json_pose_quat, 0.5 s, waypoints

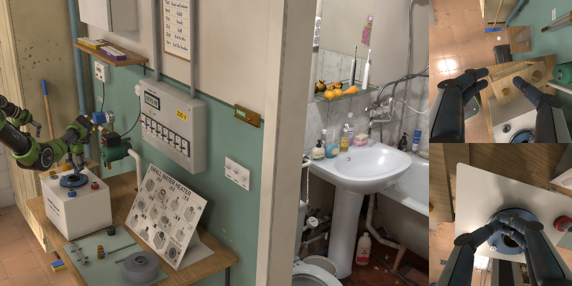R 590 127 239, 0 -1 -100, 21 -98 1, 0, tips 0 -4 142, 12 2 144, -12 3 145. L 550 440 321, 31 14 -94, 87 -44 22, 42, tips 0 30 146, 12 -28 146, -12 -29 147. Base. Camera -408 -1610 1207, 68 62 -40, 67 -74 1
{"right": {"position": [0.590, 0.127, 0.239], "rotation": [0.007, 0.995, 0.103, 0.000], "gripper": 0.000, "thumb": [0.000, -0.004, 0.142], "index": [0.012, 0.002, 0.144], "middle": [-0.012, 0.003, 0.145]}, "left": {"position": [0.550, 0.440, 0.321], "rotation": [0.025, 0.831, 0.529, 0.173], "gripper": 0.042, "thumb": [0.000, 0.030, 0.146], "index": [0.012, -0.028, 0.146], "middle": [-0.012, -0.029, 0.147]}, "base": [0.000, 0.000, 0.000]}

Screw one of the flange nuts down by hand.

{"right": {"position": [0.589, 0.126, 0.239], "rotation": [0.000, 0.928, -0.373, 0.002], "thumb": [0.000, -0.001, 0.141], "index": [0.012, 0.001, 0.143], "middle": [-0.012, 0.002, 0.143]}, "left": {"rotation": [0.024, 0.831, 0.529, 0.173], "thumb": [0.000, 0.030, 0.145], "index": [0.012, -0.029, 0.146]}, "base": [0.000, 0.000, -0.001]}
